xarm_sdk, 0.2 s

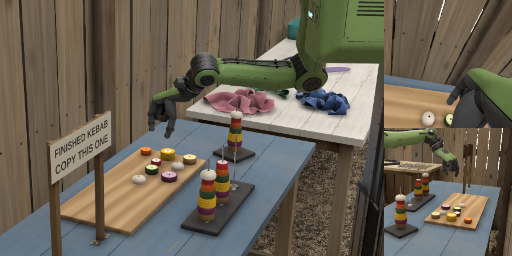R 428 -353 187, 17 10 -98, 63 -78 3, 29, tips 15 16 125, 15 78 126, 7 43 74, -10 40 66. Base. Camera 485 1280 802, -8 -93 -35, -100 8 3
arm.set_servo_cartesian([427.6, -352.9, 186.9, 178.4, -11.3, 39.3])
arm.set_gripper_position(259)
arm.move_thumb(15.1, 16.3, 124.7)
arm.move_index(15.1, 77.8, 125.6)
arm.move_middle(6.6, 43.3, 73.7)
arm.move_ring(-10.2, 40.3, 65.6)
base.move(0.0, 0.0, 0.0)

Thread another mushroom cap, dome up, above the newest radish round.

arm.set_servo_cartesian([458.0, -374.4, 151.8, 179.0, -11.7, 38.2])
arm.set_gripper_position(257)
arm.move_thumb(14.7, 16.5, 124.6)
arm.move_middle(6.6, 43.4, 73.5)
arm.move_ring(-10.4, 40.5, 65.3)
base.move(-0.2, 0.0, 0.0)
